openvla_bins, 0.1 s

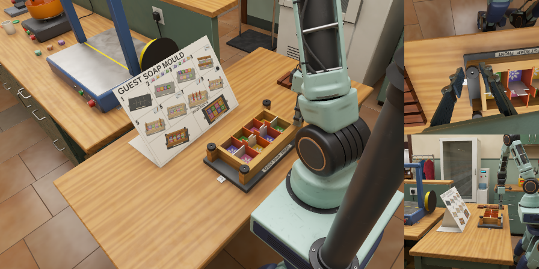R 330 -60 985, 9 72 69, -60 60 -54, 38. Base. Camera 774, -10 -70 -70

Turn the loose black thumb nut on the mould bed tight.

128 128 127 124 94 96 70 128 128 128
